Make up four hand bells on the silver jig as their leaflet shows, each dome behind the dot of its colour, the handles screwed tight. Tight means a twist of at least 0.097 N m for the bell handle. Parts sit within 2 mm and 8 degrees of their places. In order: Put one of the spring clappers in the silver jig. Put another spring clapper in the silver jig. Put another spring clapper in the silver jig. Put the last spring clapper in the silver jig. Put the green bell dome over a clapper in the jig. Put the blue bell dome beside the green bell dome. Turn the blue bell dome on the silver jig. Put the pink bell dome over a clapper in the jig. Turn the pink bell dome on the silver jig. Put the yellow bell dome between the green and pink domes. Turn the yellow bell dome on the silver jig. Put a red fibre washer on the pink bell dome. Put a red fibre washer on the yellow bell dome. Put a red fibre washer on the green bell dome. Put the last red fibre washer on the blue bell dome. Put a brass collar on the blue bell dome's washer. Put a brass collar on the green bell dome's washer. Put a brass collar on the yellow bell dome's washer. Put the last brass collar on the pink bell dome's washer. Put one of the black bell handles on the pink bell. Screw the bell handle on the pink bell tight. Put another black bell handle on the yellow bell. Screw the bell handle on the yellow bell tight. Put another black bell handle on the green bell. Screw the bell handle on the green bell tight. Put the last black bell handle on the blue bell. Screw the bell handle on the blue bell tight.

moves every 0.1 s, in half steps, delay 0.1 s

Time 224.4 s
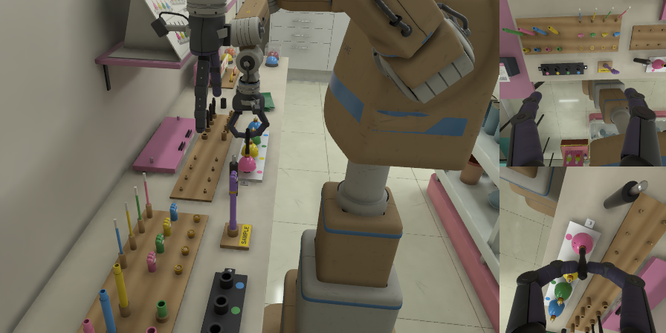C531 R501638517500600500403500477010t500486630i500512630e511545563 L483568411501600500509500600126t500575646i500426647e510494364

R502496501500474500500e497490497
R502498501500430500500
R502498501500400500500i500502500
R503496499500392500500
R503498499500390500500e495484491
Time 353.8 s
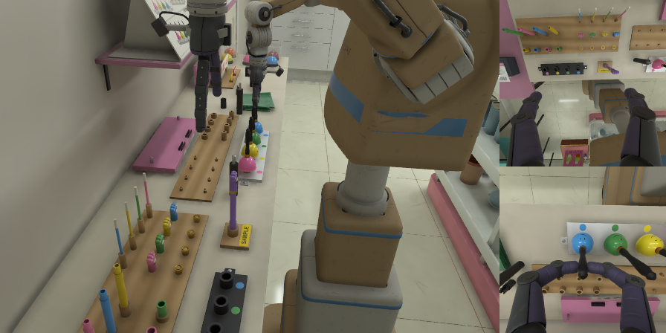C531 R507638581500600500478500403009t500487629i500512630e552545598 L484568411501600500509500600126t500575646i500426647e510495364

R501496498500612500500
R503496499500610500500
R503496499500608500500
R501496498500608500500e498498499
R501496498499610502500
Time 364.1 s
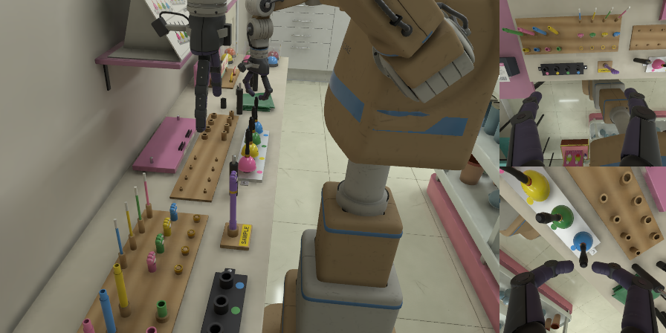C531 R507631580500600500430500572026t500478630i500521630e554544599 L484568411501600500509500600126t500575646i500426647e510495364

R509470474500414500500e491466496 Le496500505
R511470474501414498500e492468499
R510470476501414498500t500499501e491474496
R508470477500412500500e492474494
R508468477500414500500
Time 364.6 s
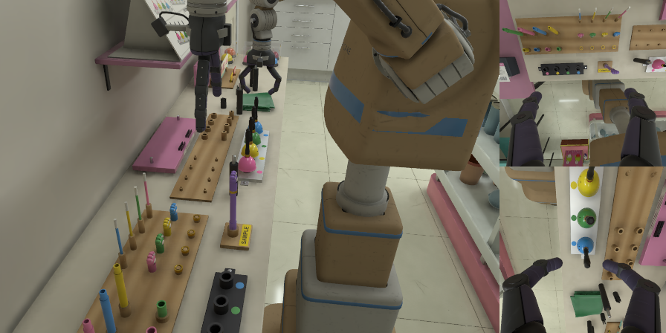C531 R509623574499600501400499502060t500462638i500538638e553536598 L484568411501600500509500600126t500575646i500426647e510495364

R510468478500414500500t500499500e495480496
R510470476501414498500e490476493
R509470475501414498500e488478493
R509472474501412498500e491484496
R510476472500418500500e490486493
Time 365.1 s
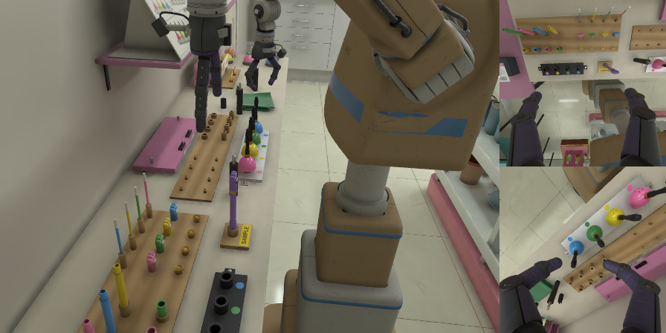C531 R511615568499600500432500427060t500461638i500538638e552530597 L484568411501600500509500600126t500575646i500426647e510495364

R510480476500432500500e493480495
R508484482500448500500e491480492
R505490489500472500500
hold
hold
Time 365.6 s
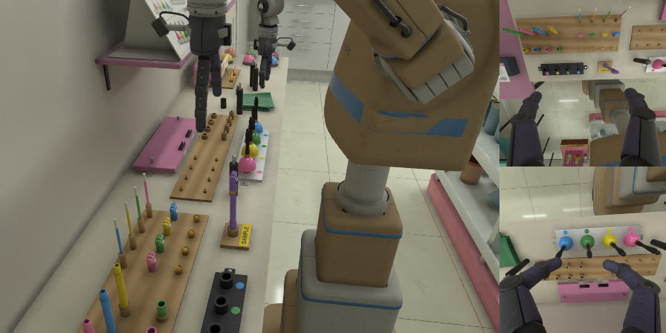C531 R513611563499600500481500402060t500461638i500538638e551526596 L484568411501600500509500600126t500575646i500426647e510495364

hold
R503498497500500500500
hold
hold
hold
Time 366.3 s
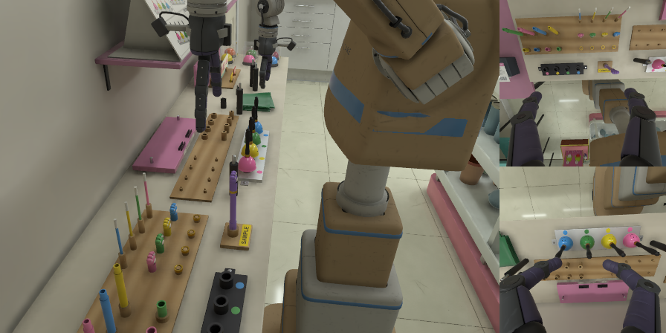C531 R513611563499600500481500402060t500461638i500538638e551526596 L484568411501600500509500600126t500575646i500426647e510495364

done
